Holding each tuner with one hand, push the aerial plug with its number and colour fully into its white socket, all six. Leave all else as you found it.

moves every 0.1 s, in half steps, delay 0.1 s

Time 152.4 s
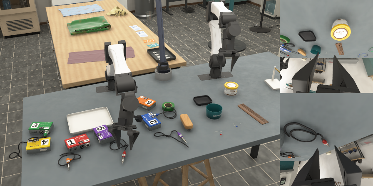C531 R475700475481585450597506475038 L600672584491584447598499482045

R493526506501476498500
R494522499501482498500
R496520494
R497518486498494499500
R499520487
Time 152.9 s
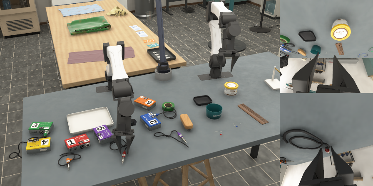C531 R474707476490585449599506489027 L600672584491584447598499482045

R499522493
hold
hold
R498522499503502499473 L517500501500496500500
L535498500500490500500
L546496500501486498500
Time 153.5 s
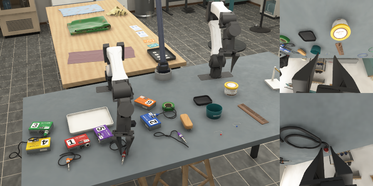C531 R474707474491585448599505490014 L601672584491584447599499483045

R497518501504500502500 L543494501503486499500
R496506500 L528494501
R493488501 L513496499
R497458501502500501500
R497428501
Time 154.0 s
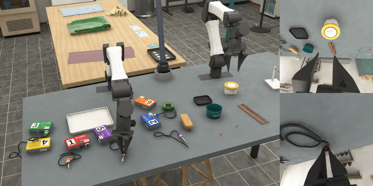C531 R473706474491585449599505490012 L610672584497585447600499492045

R494400498495500502500
R499384497488500503500
R503382503481500503500
R513390516480500502500
R524414551486500503500
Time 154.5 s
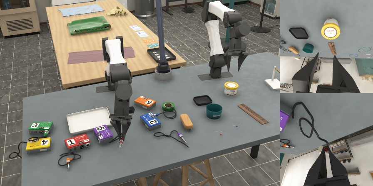C531 R473686475489583445599507490012 L610672584497585447600499492045

R529438584
R531460607500502504500
R531472611504502506500
R530478613504502506500
R527480616502502505500
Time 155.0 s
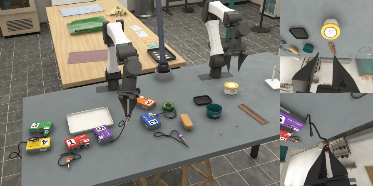C531 R480671493487579440599508489012 L610672584497585447600499492045

R526486618502504505500
R525492619504504506500
R527494616503502508500
R527490614501502507500
R531490616501502507500
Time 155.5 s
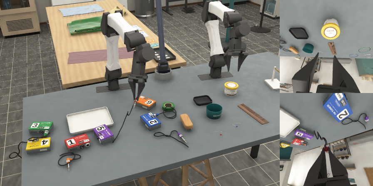C531 R487669518483579442599512488012 L610672584497585447600499492045

R531492620
R535494617499502506500
R537496612499504506500
R541500607499504506500
R545508604499504506500
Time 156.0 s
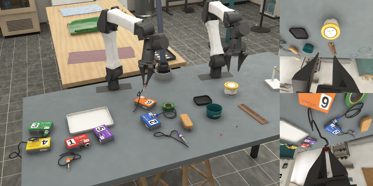C531 R497668548479579442598517488012 L610672584497585447600499492045

R550516597498504506500
R556528593498502506500
R562532590499502502500
R567536587
R567542583500502496500
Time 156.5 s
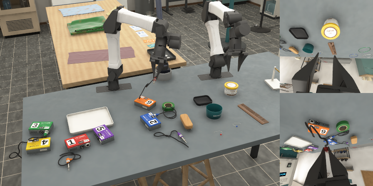C531 R509673572474578442597522486012 L610672584497585447600499492045

R566550578
R556558567500502500500
R546568555501502507500
R541566526
R544558493502500505500
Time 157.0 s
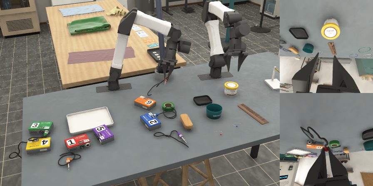C531 R523686590473577442596522485012 L610672584497585447600499492045

R548548468
R550546454
R540546456
R529544467
R516538483
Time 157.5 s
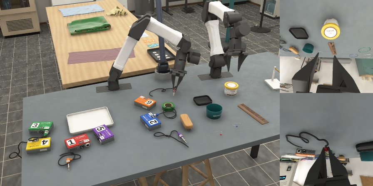C531 R534699584471577443596524485012 L610672584497585447600499492045

R508528492499500502500
hold
R500512496
hold
hold
R502510496499500502540
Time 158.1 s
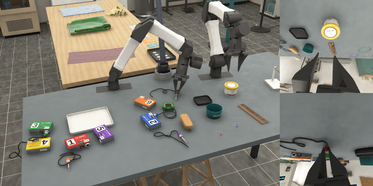C531 R536703582471577443596525485012 L610672584497585447600499492045

R503504497500500500540 L497500501
R512488498498502495540 L484504502
R528474495496504485529 L466512503497502501500
R513460480494508482500 L435524505
R476452466497512488500 L411534505500504500500
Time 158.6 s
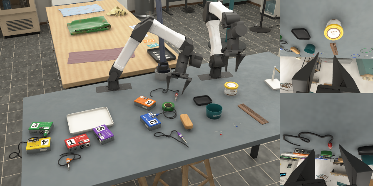C531 R534699582468577444595528485075 L605673584496584446600499491045

R441448449498516490500 L399536507502506501500
R424454439499518493500 L399536507502506501500
R416466436498518495500 L397532508502504501500
R414478437500518496500 L397528508503504499500
R412488436499520497500 L395528512502506501500
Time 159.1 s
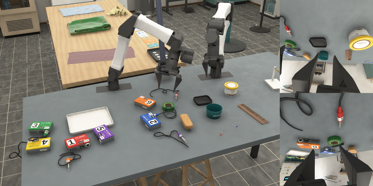C531 R519689569466578448593521471075 L580681586493585447599500486045

R412494436499520497500 L394530513500506500500
R411502434499520497500 L390530512500506500500
R406504429500520496500 L389530509500504500500
R406506429500520496500 L393532506499506502500
R407506432500520496500 L403534504499506502500
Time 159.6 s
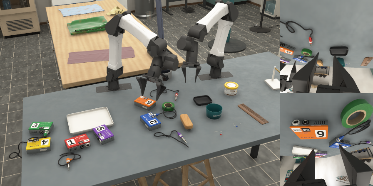C531 R497689552460579454587518455075 L554688588490585448598500481045

R411508434500520496500 L420530503
R413510434498520495500 L442522503500502500500
R414510433498520495500 L467512501500502500500
R411510429500520496500 L485504500
R412508432499518497500
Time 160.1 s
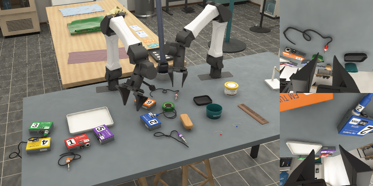C531 R476691535456580460578513439075 L540694589488585449598501478045

R415508433499518497500
R416504431497520497500
R417502430498520495500
R415502429498520495500
R413506428497518497500
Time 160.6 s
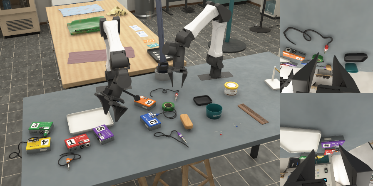C531 R456692519452581467567510426075 L540694589488585449598501478045

R414508426495518496500
R412508425497520497500
R410506425497520497500
R413506428496520498500
R429506443497516497500
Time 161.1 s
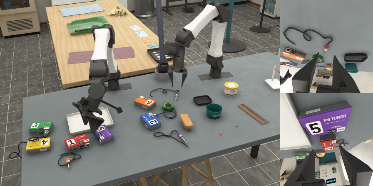C531 R434693501449581473554506416075 L540694589488585449598501478045

R450506459499512497500
R472506479
hold
hold
hold
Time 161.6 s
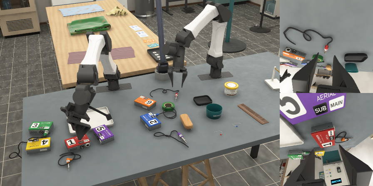C531 R426694494447582476548505412075 L540694589488585449598501478045

hold
R493508495502500501500 L500510496500500500482
R487516490503500503500 L501522492501500498500
R480526485505498504500 L500534489
R472534484505500504500 L500540485
R465540481 L500540485
R465542481 L499536487
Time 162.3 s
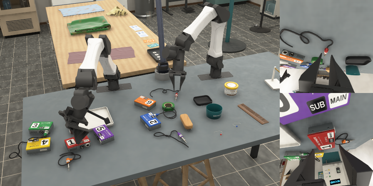C531 R422698491446581478548508413075 L539699587489585449598500478027

R474534485 L498528490
R484524491 L497522492
R493514495498498499500
hold
hold
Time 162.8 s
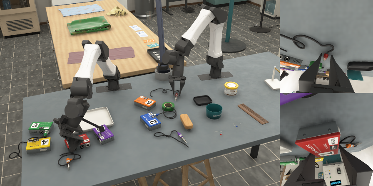C531 R417704489445581478548508412075 L539704585489585449598500478027

hold
R498498499500500500460 L501510498500500500473
R496494498500500500460
R496494498500500500460
R499494497497500501490 L498508499
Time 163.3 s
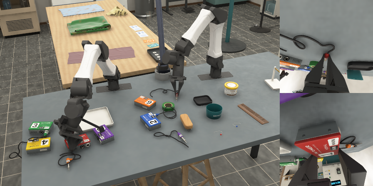C531 R417705489445581478548508413060 L539704584489585448598500478012

R497486497497500501490 L497498501
R496474498497500501490 L496482500501502503500
R502450501498498499500 L496452498
R512430503497496497500 L496424500
R536430522498490488500 L496408498497502501500
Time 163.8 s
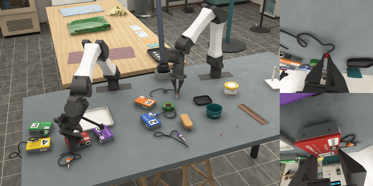C531 R418701490446582479549510413060 L539699585489586450597500477012

R560444543502482481500 L499412497499506497500
R578460562506476476500 L503426499501516492500
R583470566507474473500 L504442502502528486500
R581478570510474472500 L504456502501534483500
R576480572512476472500 L503466497499534482500
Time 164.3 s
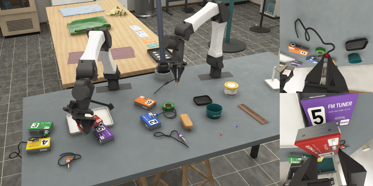C531 R434692502466591476564503423060 L539682585488587451593494465012

R579480575514474473500 L501476498499534482500
R584480577515474474500 L500482500499536482500
R589482577515474474500 L501482498497536481500
R591486578515474476500 L503482499495536481500
R588488579517474477500 L503482499493534482500
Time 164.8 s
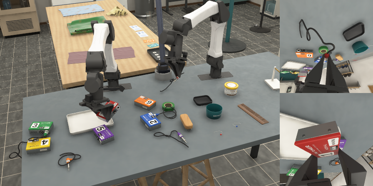C531 R454690521492598484579496438060 L540676584487588454577479440012

R585490580519474476500 L503482497493534482500
R584490579521474476500 L504480495490534483500
R581490580520474478500 L504478495489534485500
R583486581520474478500 L503480497487536484500
R580482578522474479500 L505482498487536484500
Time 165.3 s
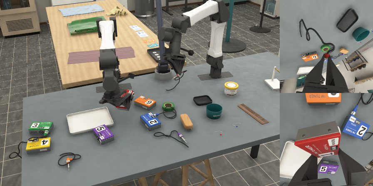C531 R474689540513599502589489456060 L541672584486586451553465423012

R578482577524474480500 L505482498487534486500
R575484578525476482500 L505482498486534487500
R579486580527476483500 L503482497486534487500
R582486578527476483500 L503482497483534488500
R584488577529476484500 L503480497482534490500
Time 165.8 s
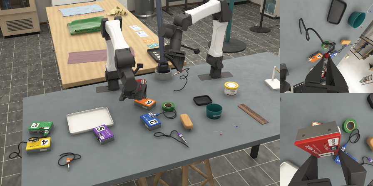C531 R493686558524594525595483474060 L542668583482583447523451416012

R584488577528476486500 L505480498482534490500
R586486578530476487500 L503480497482534492500
R581484574527478488500 L501482498482534492500
R567486561524482491500 L501482498481536494500
R548488545518488494500 L501480498480536496500
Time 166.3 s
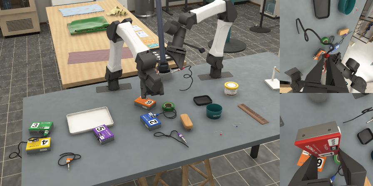C531 R512684575525583550597476490060 L543664583471577442495439421012

R528490527 L503480499480534496500
R512492512507500499500 L499482497479532498500
L487490499484526497500
L475498502490520498500
L470500500
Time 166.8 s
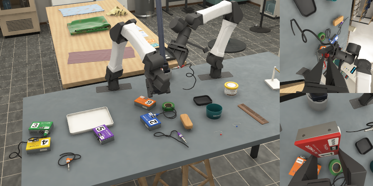C531 R516684579524580555597476493060 L542661583459569441474429435012

L474500500497504501500
L483498499499500502500
hold
L494494498
hold
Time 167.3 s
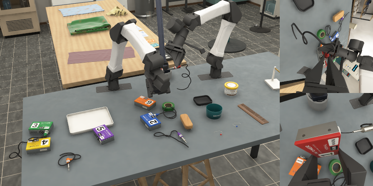C531 R516684579524580555597476493060 L538662583457569441472428436012

hold
L496494498
hold
hold
hold
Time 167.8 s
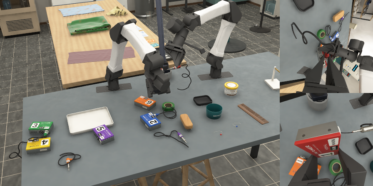C531 R516684579524580555597476493060 L538662583457569441472428436012

hold
hold
hold
hold
hold
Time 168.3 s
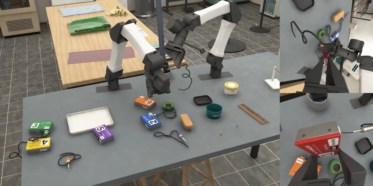C531 R516684579524580555597476493060 L538662583457569441472428436012

hold
L491496501
L486498503498500504500
L477500503498500506500
L472502503
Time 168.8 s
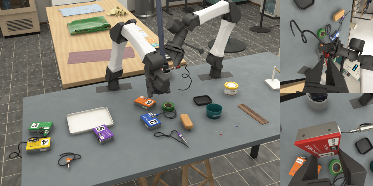C531 R516684579524580555597476493060 L536662583456568441472428437012

L468506504498500504500
L468506504
L473502502
L480500500
L489498500
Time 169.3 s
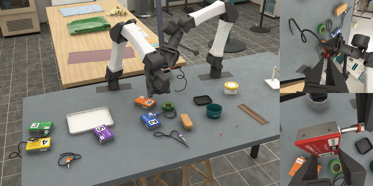C531 R516684579524580555597476494060 L530664584455567441473427437012

R505492504
L491500501501500503500
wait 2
R510490502504506495500 L481496503502504505500
R520486500505508493500 L467494510504508511500
R537476501507514488500 L439492520507516520500
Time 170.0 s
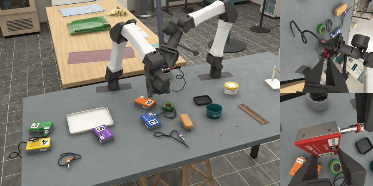C531 R516684579524580555597476493060 L530664584456567441474427437012

R555464498510522482500 L408486532511526531500
R572454494512530477500 L376480547513536540500
R585442491514534471500 L350472562516544548500
R601430489519540467500 L316464578521554559500
R617416487524544460500 L290456595523562569500
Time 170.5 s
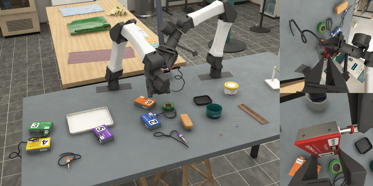C531 R517683580525579555596475492060 L527664585453567442474427436011

R627410487525548456500 L277448605525568574500
R634404486526550455500 L276440613525572578500
R634404486 L282438613525572578500
R633406485 L288440609526570576500
R617420485521544461500 L310448593523562569500
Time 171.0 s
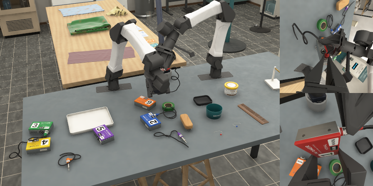C531 R518683580526578556596475491060 L523665586452567444474428436011

R601434487519540467500 L337460572519552558500
R586446487514534471500 L362470558516542550500
R572458489512528477500 L384478546513532540500
R553468492510522482500 L412486534511524531500
R537476494506516487500 L437492521506516522500
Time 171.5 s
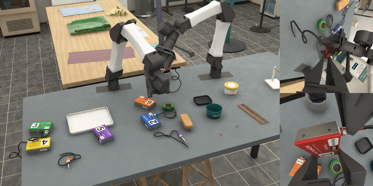C531 R517683580525579556597475491060 L524665585453567443474427436011

R521484496503510493500 L463496510502508512500
R503492499501502498500 L490498498499498502500
R486498503498494504500 L518500488495492491500
R474500504499490506500 L538502483493488486500
R488496503499494502500 L519502491495492491500
